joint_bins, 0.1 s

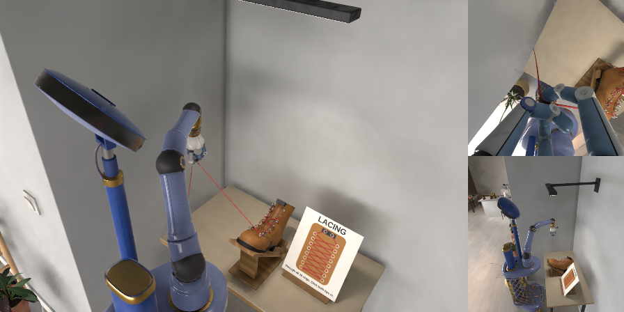R joints -65 28 -39 70 18 86 119, 443 329 1196, 2 2 -100, 0 -100 -2, 10, tips 0 28 98, 5 0 131, -6 0 132. Torso joints 584. Base. Camera -517 -618 2174, 65 50 -57, 62 -79 2

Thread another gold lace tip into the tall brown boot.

129 128 128 120 129 134 129 0 128 128 128 128 128 128 128 128 128 128 128 128 128
